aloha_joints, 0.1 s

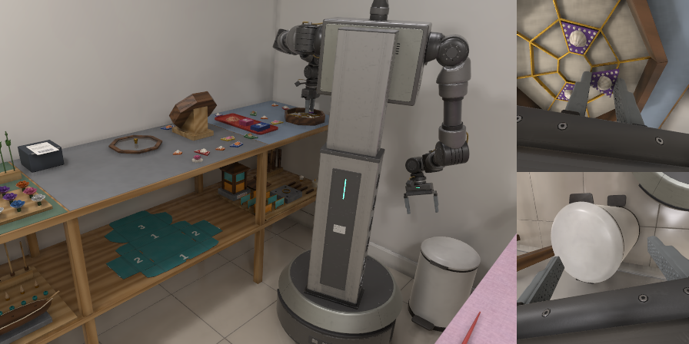R joints 1 13 -24 70 -44 -88 73, 259 -278 534, -29 -31 -90, 8 93 -35, 110. L joints 82 38 -106 71 -69 0 14, 582 385 830, 1 1 -100, 94 -33 0, 30. Torso joints 766. Base. Camera -1550 -255 1423, 84 37 -40, 41 -91 3
[1.436, 0.671, -1.849, 1.234, -1.196, 0.000, 0.247, 0.27, 0.010, 0.228, -0.412, 1.219, -0.769, -1.530, 1.274, 1.00, 0.766, 0.000, 0.000, 0.000]

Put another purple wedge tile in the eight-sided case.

[1.415, 0.663, -1.852, 1.213, -1.174, -0.005, 0.236, 0.25, 0.010, 0.228, -0.412, 1.219, -0.769, -1.530, 1.274, 1.00, 0.766, 0.000, 0.000, 0.000]
